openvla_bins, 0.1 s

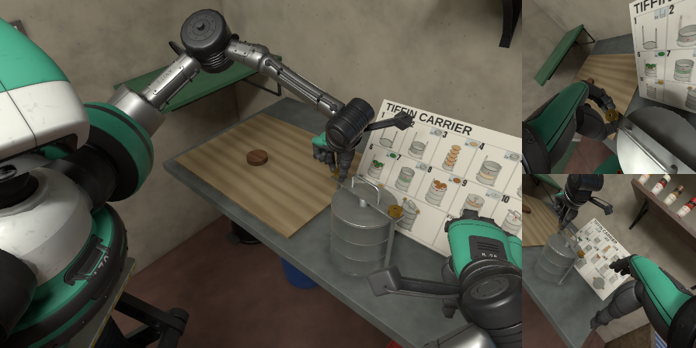R 265 128 498, 23 50 83, 30 -85 43, 96, tips 15 -12 123, 21 106 124, 4 106 125, -13 107 122, -28 104 102. L 175 -5 806, 11 77 63, 10 62 -78, 19, tips 15 -29 124, 23 -63 125, 6 -63 124, -10 -41 65, -21 -39 58. Base. Camera 706, -10 -79 -60

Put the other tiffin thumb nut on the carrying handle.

128 128 128 128 128 128 255 128 128 128 128 128 128 128 128 128 128 128 128 128 128 128 128 128 128 129 135 134 6 128 126 127 128 130 127 128 129 127 128 128 127 128 128 128 128 128 128
